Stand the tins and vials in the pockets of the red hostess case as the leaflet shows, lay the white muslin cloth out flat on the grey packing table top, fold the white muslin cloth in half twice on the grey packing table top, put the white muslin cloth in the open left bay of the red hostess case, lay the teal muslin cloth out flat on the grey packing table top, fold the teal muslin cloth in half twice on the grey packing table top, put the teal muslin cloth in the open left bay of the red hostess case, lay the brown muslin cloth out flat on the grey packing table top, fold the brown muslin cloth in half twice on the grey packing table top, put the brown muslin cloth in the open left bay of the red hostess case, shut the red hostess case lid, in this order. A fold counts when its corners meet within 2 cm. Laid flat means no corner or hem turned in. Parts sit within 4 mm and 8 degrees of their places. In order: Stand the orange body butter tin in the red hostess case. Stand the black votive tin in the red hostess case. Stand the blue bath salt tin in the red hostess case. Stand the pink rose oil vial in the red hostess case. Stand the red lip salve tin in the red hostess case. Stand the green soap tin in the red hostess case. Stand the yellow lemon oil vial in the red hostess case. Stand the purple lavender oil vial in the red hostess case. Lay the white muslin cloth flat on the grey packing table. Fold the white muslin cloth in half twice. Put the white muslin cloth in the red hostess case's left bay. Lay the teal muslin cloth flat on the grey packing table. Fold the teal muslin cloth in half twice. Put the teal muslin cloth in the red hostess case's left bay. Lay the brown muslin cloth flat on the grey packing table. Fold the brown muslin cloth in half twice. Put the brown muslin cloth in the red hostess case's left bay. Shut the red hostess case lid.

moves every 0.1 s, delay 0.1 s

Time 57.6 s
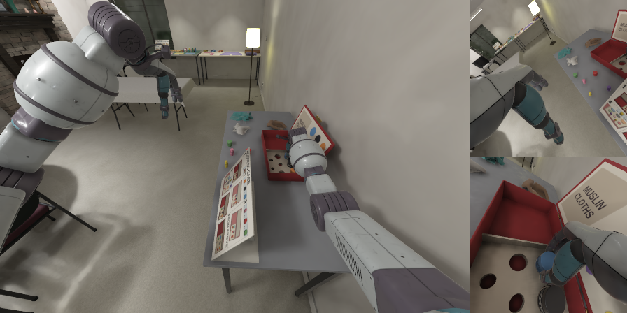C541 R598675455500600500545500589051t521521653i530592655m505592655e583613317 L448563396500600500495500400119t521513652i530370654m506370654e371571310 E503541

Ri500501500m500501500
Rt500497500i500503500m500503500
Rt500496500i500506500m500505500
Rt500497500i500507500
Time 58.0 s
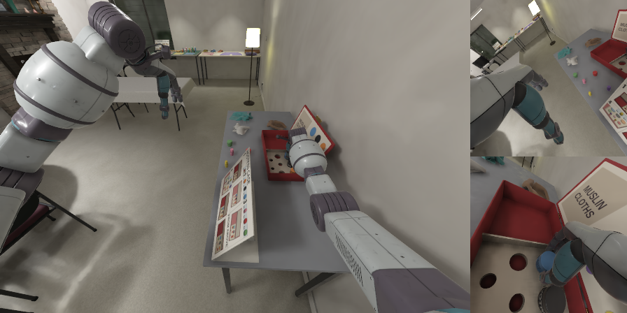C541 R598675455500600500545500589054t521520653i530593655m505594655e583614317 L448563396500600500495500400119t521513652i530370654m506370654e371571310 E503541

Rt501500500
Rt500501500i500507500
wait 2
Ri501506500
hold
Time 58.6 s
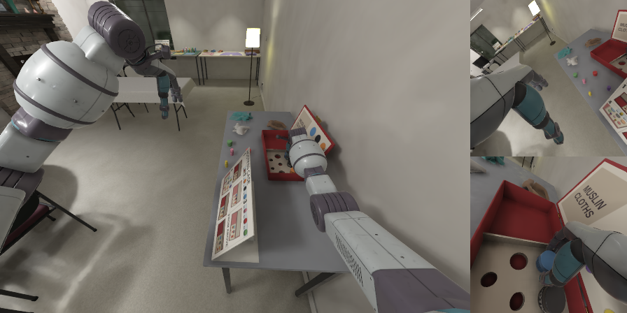C541 R598675455500600500545500589059t521518653i530597655m505598655e583614317 L448563396500600500495500400119t521513652i530370654m506370654e371571311 E503541

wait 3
R500494501i500506500
R500485501
R498474501
R495467498i501500500
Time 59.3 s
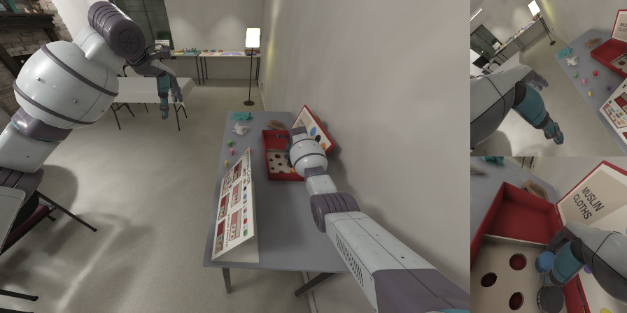C541 R598672455500600500545500589061t521518653i530601655m505598655e583614317 L448563395500600500495500400119t521513652i530370654m506370654e370571310 E503541

R490463492500499500500i500496500
R485461486500498500500i500495500e506509492
R483464477499496500500e513513486
R483468470499495500500e514517481
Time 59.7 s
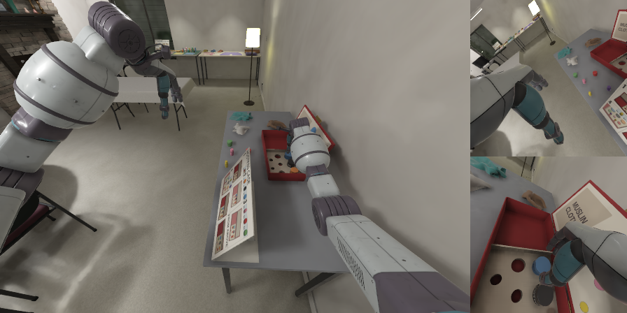C541 R594657452500600501544499590060t521518653i530599655m505598655e585617314 L448563396500600500495500400119t521513652i530370654m506370654e371571310 E503541

R484475464499495500500
R484474462499494501500
R486473461499494501500
R488474461498495501500
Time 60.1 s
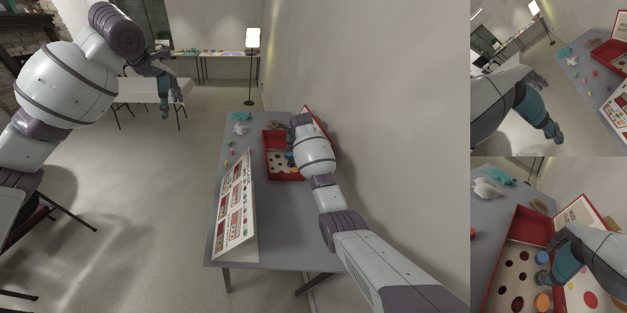C541 R586644438500600502537498593060t521518653i530598655m505598655e590625305 L448563396500600500495500400119t521513652i530370654m506370654e370571310 E503541

R489475461498496500500e513510485
R490474461498496500500e519506485
R490476460498496500500e517505485
R491476460499496501500e512506486
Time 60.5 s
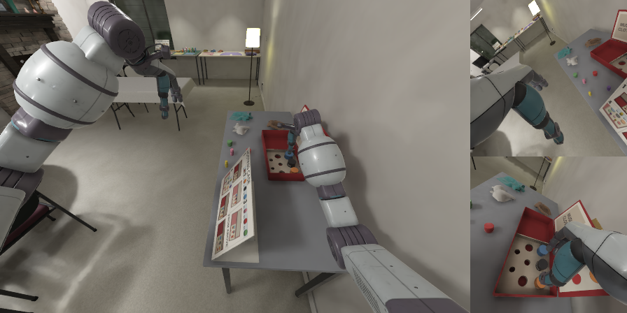C541 R581633421501600501530499595060t521518653i530598655m505598655e596631297 L448563395500600500495500400119t521513652i530370654m506370654e371571310 E503541

R491478458498496501500
R492479457498496501500
R492479457499496500500
R494481456499496500500
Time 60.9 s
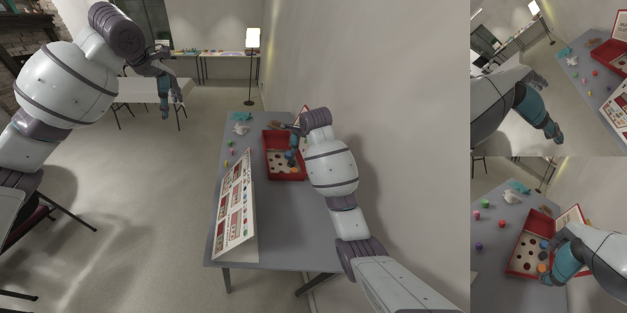C541 R577622403500600501525499597060t521518653i530598655m505598655e600634290 L448563395500600500495500400119t521513652i530370654m506370654e371571310 E503541

R496483455498496500500
R497483455498496501500
R497485455498496501500
R498486454498496500500
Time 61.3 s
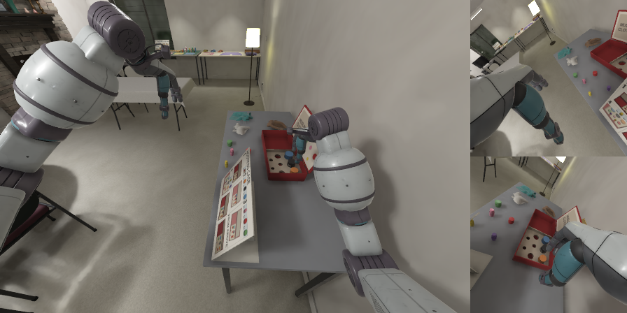C541 R575614384500600502519498598060t521518653i530598655m505598655e604638282 L448563395500600500495500400119t521513652i530370654m506370654e370571310 E503541

R498487454498496500500
R499487454499496500500e521498483
R498488453499496500500e542487480
R499489453499497500500e555477478
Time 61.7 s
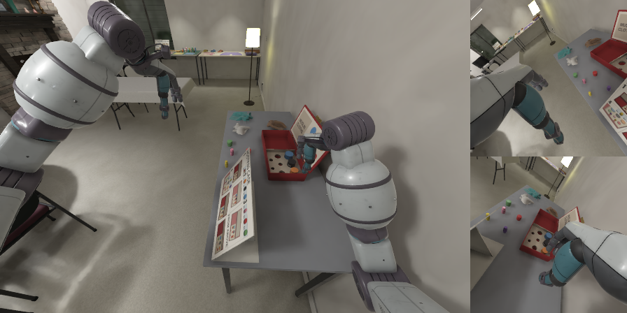C541 R574608364500600502513498599060t521518653i530598655m505598655e610639274 L448563395500600500495500400119t521513652i530370654m506370654e371571310 E503541

R500490453498497501500e558471477
R499491454498496501500e556467475
R501500500500500501500 L502500501
hold
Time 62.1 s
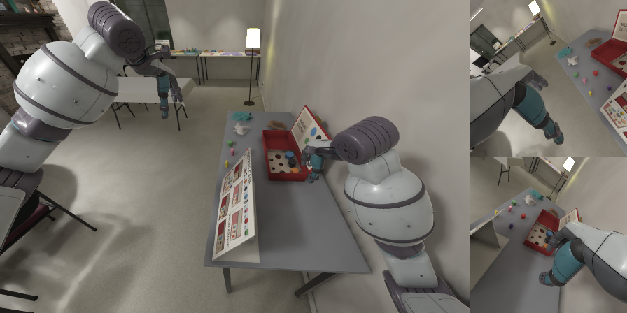C541 R574605353501600502510498599060t521518653i530598655m505598655e625634269 L448563396500600500495500400119t521513652i530370654m506370654e371571311 E503541

hold
hold
hold
E503500
E518500
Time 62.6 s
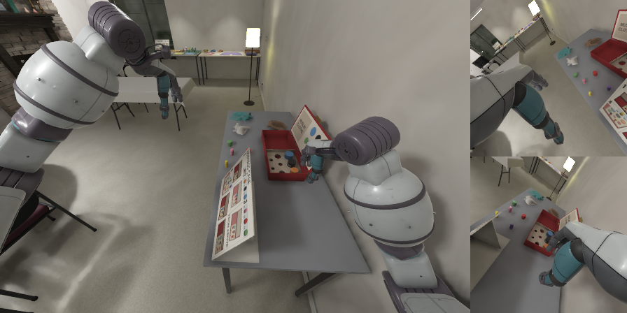C541 R573605352500600502510498599060t521518653i530598655m505598655e624634268 L448563396500600500495500400119t521513652i530370654m506370654e371571310 E503541

E546500
E580501
E611501
E633501
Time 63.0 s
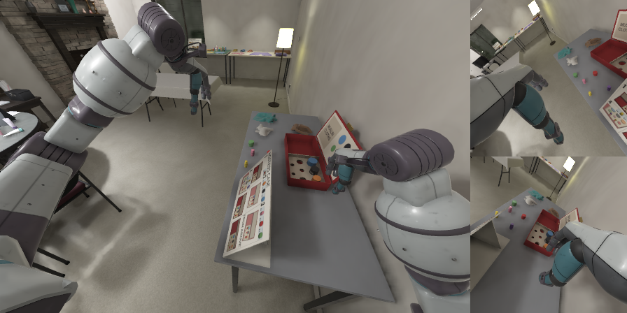C541 R597605335501600502531498595060t521518653i530598655m505598655e628634243 L484563404500600500474500404119t521513652i530370654m506370654e390571337 E515542

E643501
E640501
E624501
E597501
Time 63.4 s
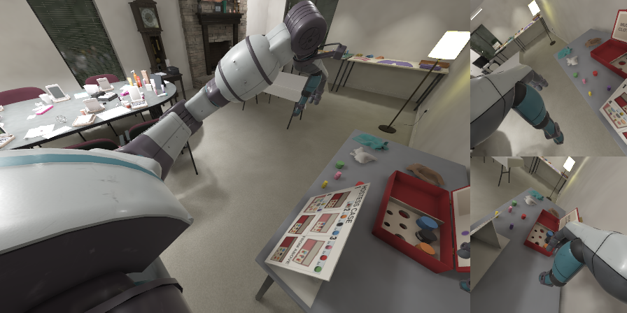C541 R636605276501600501574498567060t521518653i530598655m505598655e617634180 L573563392500600500429500430119t521513652i530370654m506370654e458571381 E545542

E561501
hold
hold
hold
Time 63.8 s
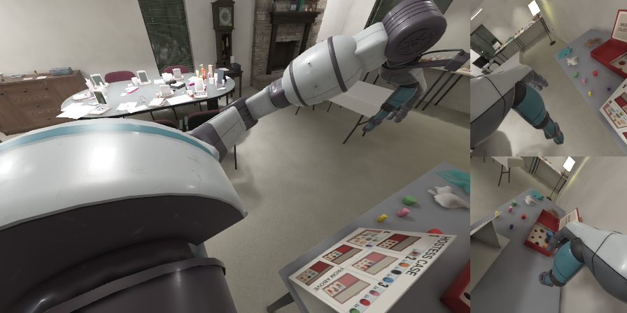C542 R643605231502600501592498538060t521518653i530598655m505598655e593634146 L622563361500600500410500457119t521513652i530370654m506370654e510571389 E564542

R501501499
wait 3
B500501500
B500503500
B499506500
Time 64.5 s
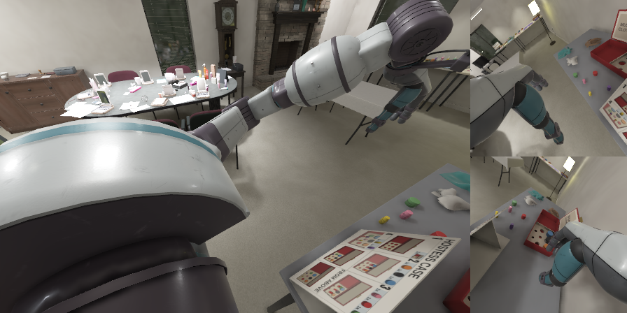C542 R643605229502600501593498537060t521518653i530598655m505598655e592634145 L623563360500600500409500458119t521513652i530370654m506370654e512571389 E565542

B499510500
B498513500
B498515500
B498518500
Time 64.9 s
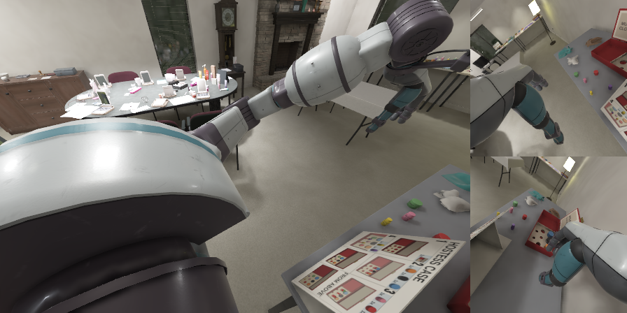C542 R643605229502600501593498537060t521518653i530598655m505598655e592634146 L623562360500600501409500458119t521513652i530370654m506370654e512571389 E565542

B498521500
B498523500
B497525500
B497527500
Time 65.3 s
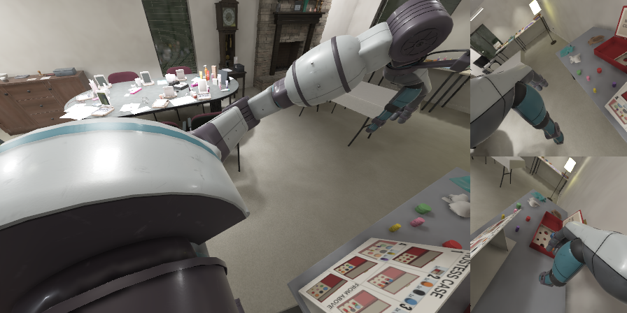C542 R643605229502600501593498537060t521518653i530598655m505598655e592634146 L623562360500600501409500458119t521513652i530370654m506370654e512571389 E565542

B496529500
B496531500
B496533500
B496535500
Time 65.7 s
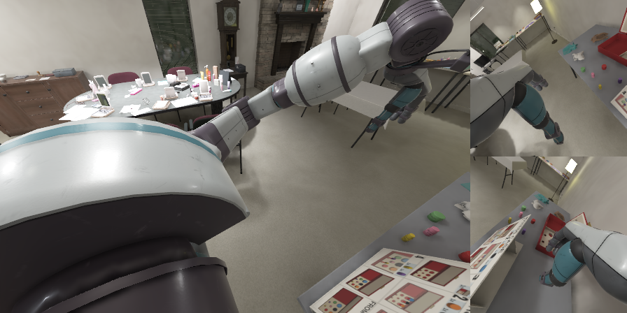C542 R643605229502600501593498537060t521518653i530598655m505598655e592634146 L623562360500600501409500458119t521513652i530370654m506370654e512571389 E565542

B496536500
B496537500
B496538500
B495539500
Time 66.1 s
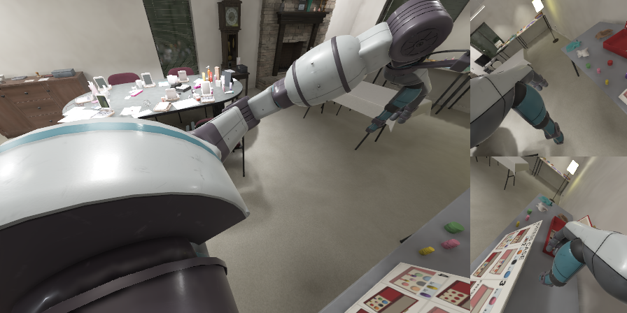C542 R643605229502600501593498537060t521518653i530598655m505598655e592634145 L623563360500600501409500458119t521513652i530370654m506370654e512571389 E565542

B495540500
B495540500
B496540500
B496540500
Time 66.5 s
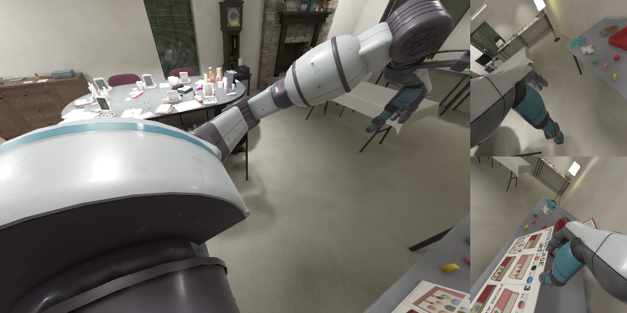C542 R643605229502600501593498537060t521518653i530598655m505598655e592634145 L623562360500600501409500458119t521513652i530370654m506370654e512571389 E565542

B496540500
B495540500
B495539500
B495538500
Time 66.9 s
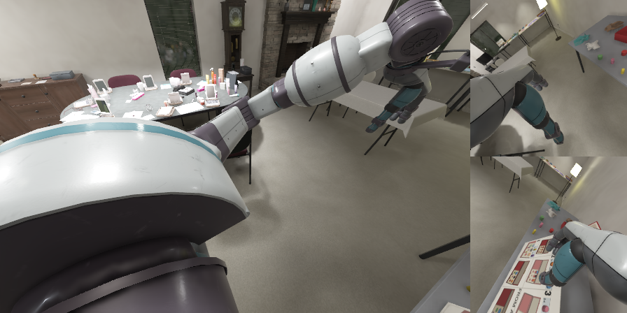C542 R643605229502600501593498537060t521518653i530598655m505598655e592634145 L623563360500600501409500458119t521513652i530370654m506370654e512571389 E565542

B496537500
B496535500
B496534500
B496532500
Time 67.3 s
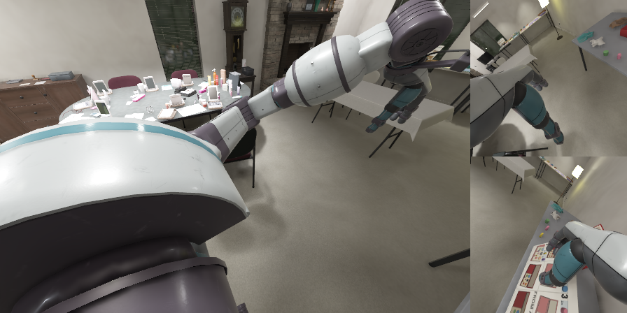C542 R643605229502600501593498537060t521518653i530598655m505598655e591634147 L623562360500600501409500458119t521513652i530370654m506370654e511571390 E565542

B497530500
B497528500
B497527500
B497524500
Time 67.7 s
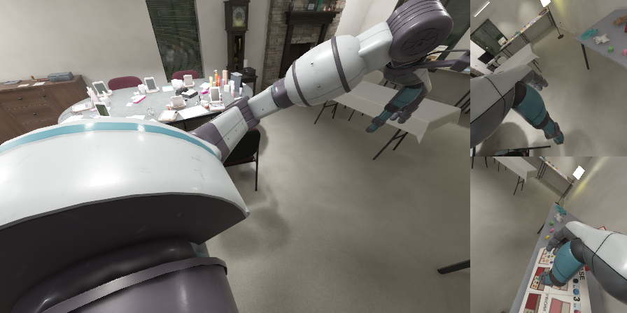C542 R643605229502600501593498537060t521518653i530598655m505598655e592634145 L623562360500600500409500458119t521513652i530370654m506370654e512571389 E565542

B497521500
B498519500
B498517500
B499514500
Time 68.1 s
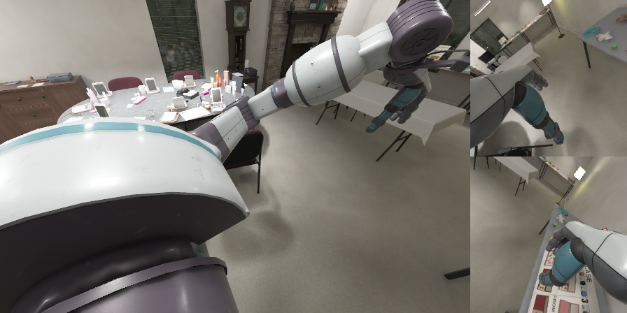C542 R643605229502600501593498537060t521518653i530598655m505598655e592634146 L623563360500600500409500458119t521513652i530370654m506370654e512571389 E565542

B499511500
B499508500
B499505500
hold
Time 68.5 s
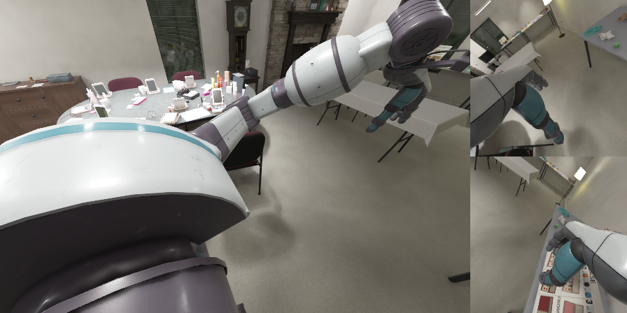C542 R643605229502600501593498537060t521518653i530598655m505598655e592634145 L623563360500600500409500458119t521513652i530370654m506370654e512571389 E565542

B502502498
B505505495
B509510490
B513514486
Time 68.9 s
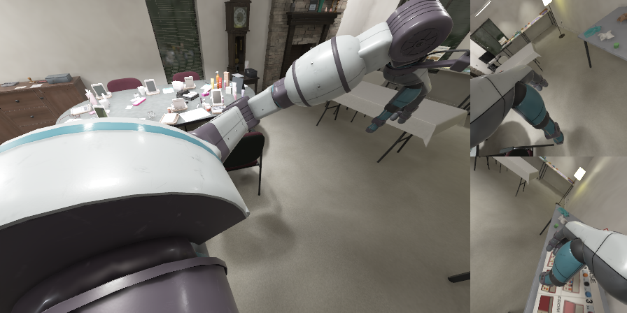C542 R643605229502600501593498537060t521518653i530598655m505598655e592634146 L623562360500600501409500458119t521513652i530370654m506370654e513571390 E565542

B517518482
B520522479
B524525475
B527528471
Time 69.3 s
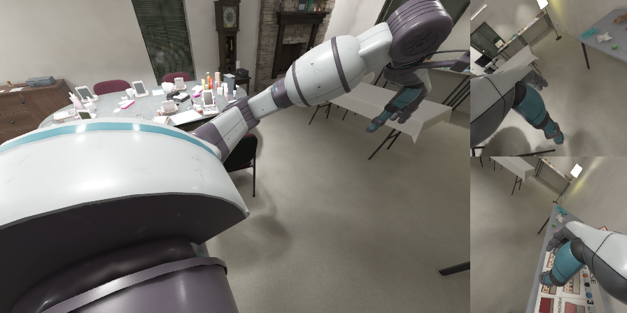C542 R643605229502600501593498537060t521518653i530598655m505598655e592634146 L623562360500600501409500458119t521513652i530370654m506370654e514571391 E565542

B529530469
B531532467
B534534465
B535536463
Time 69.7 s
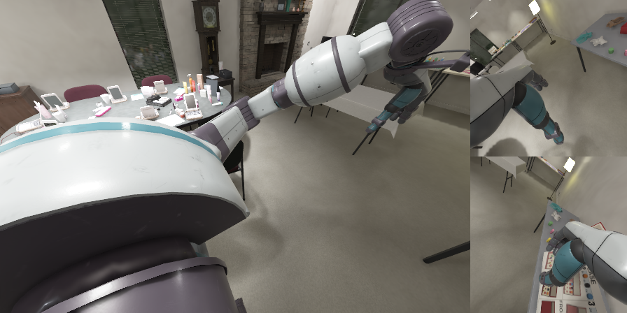C542 R643605229502600501593498537060t521518653i530598655m505598655e592634145 L623562360500600501409500458119t521513652i530370654m506370654e512571389 E565542

B536537462
B536537461
B537537461
B536537462
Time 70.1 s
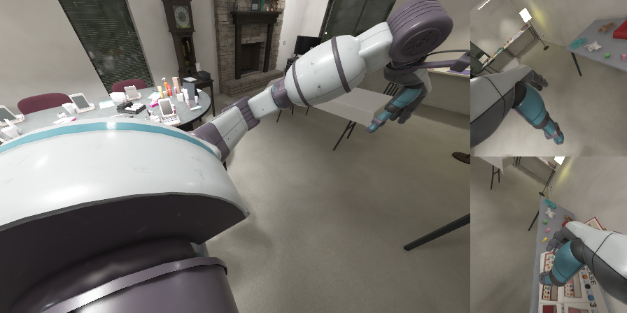C542 R643605229502600501593498537060t521518653i530598655m505598655e592634145 L623563360500600501409500458119t521513652i530370654m506370654e512571389 E565542

B535536463
B534535464
B533533466
B530531468
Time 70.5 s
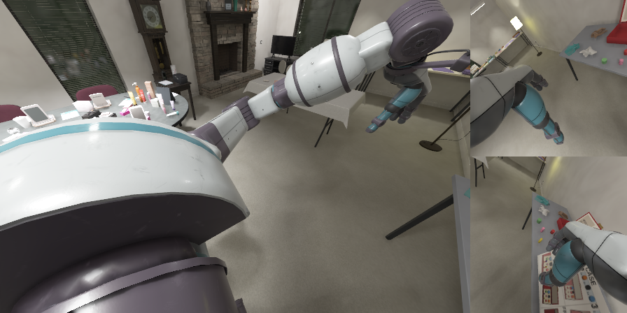C542 R643605229502600501593498537060t521518653i530598655m505598655e592634145 L623563360500600500409500458119t521513652i530370654m506370654e512571389 E565542

B527528471
B524526474
B521523477
B518519480
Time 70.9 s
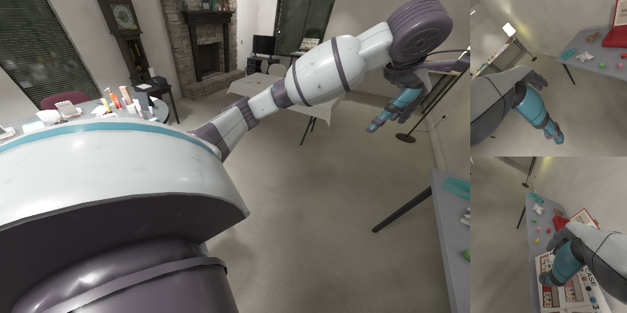C542 R643605229502600501593498537060t521518653i530598655m505598655e591634146 L623563360500600500409500458119t521513652i530370654m506370654e514571390 E565542

B515515484
B511511489
B506507493
hold
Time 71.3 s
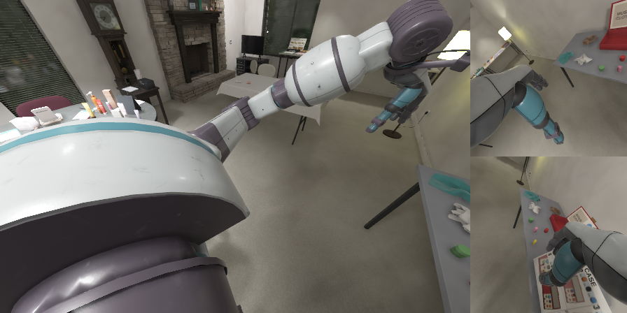C542 R643605229502600501593498537060t521518653i530598655m505598655e592634145 L623563360500600500409500458119t521513652i530370654m506370654e512571388 E565542

hold
hold
hold
hold
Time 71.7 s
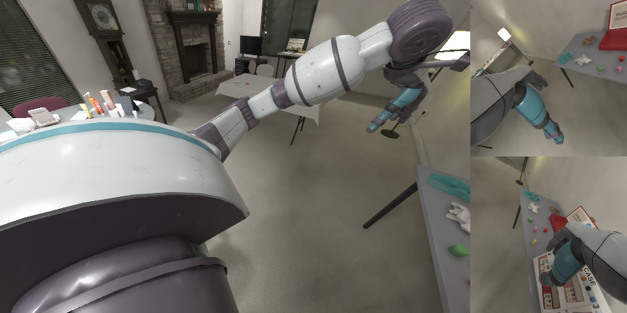C542 R643605229502600501593498537060t521518653i530598655m505598655e592634146 L623562360500600501409500458119t521513652i530370654m506370654e512571389 E565542

hold
hold
hold
hold
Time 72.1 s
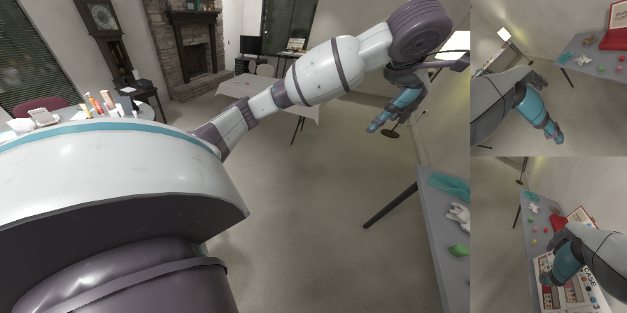C542 R643605229502600501593498537060t521518653i530598655m505598655e592634145 L623563360500600500409500458119t521513652i530370654m506370654e512571389 E565542

hold
hold
B501501499
B503503496
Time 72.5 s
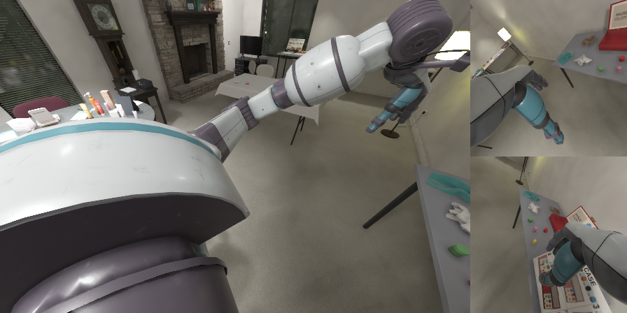C542 R643605229502600501593498537060t521518653i530598655m505598655e592634145 L623562360500600501409500458119t521513652i530370654m506370654e512571389 E565542

B506506493
B508509491
B511511488
B513514485
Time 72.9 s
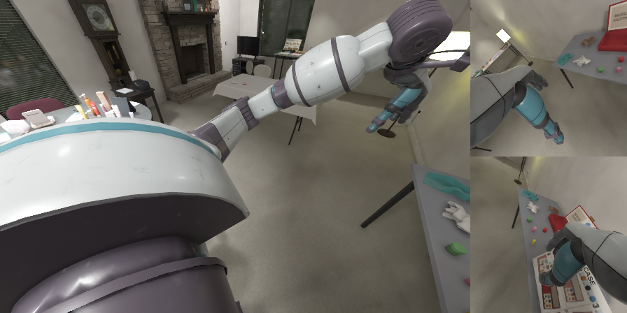C542 R643605229502600501593498537060t521518653i530598655m505598655e592634146 L623562360500600501409500458119t521513652i530370654m506370654e512571389 E565542

B515516483
B517518481
B520520478
B522522475
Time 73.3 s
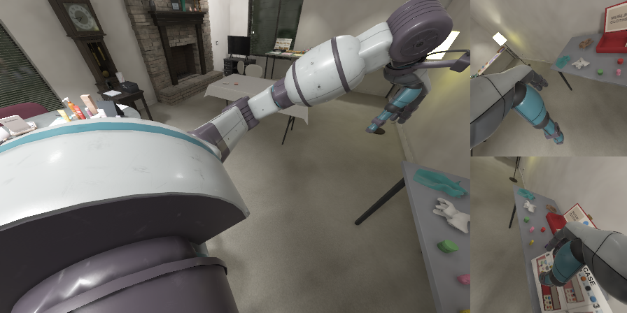C542 R643605229502600501593498537060t521518653i530598655m505598655e592634146 L623562360500600501409500458119t521513652i530370654m506370654e514571390 E565542

B524524473
B525526472
B527528470
B529529467
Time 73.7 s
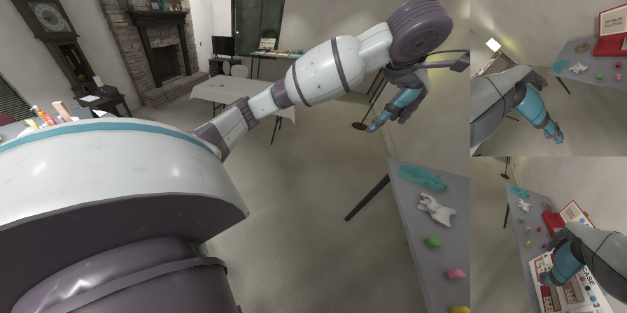C542 R643605229502600501593498537060t521518653i530598655m505598655e592634145 L623563360500600501409500458119t521513652i530370654m506370654e512571389 E565542

B531531465
B533532464
B534534463
B535535461
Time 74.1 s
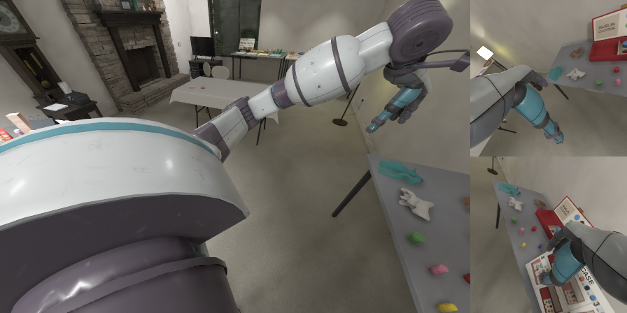C542 R643605229502600501593498537060t521518653i530598655m505598655e592634146 L623562360500600501409500458119t521513652i530370654m506370654e512571389 E565542

B536536460
B537536459
B538537458
B539538457
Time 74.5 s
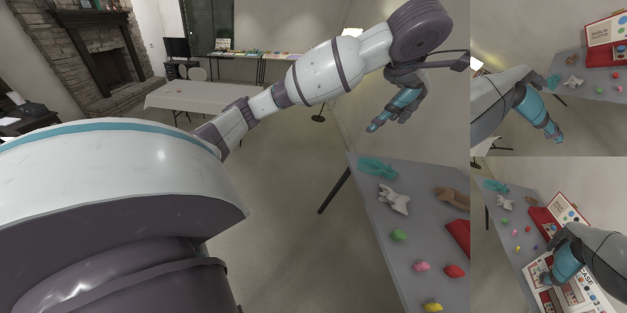C542 R643605229502600501593498537060t521518653i530598655m505598655e592634146 L623562360500600501409500458119t521513652i530370654m506370654e516571391 E565542

B539539456
B539539456
B540539456
B540539456
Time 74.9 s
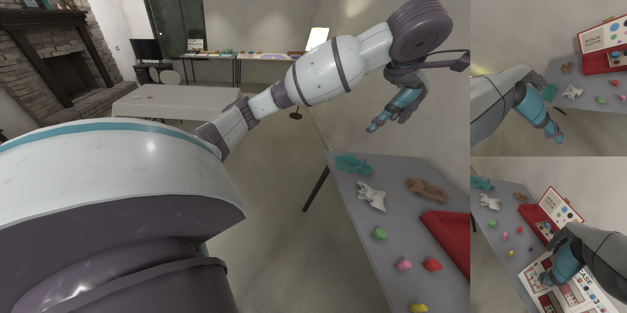C542 R643605229502600501593498537060t521518653i530598655m505598655e592634145 L623563360500600501409500458119t521513652i530370654m506370654e512571389 E565542

B540539456
B539539457
B539539457
B538538457
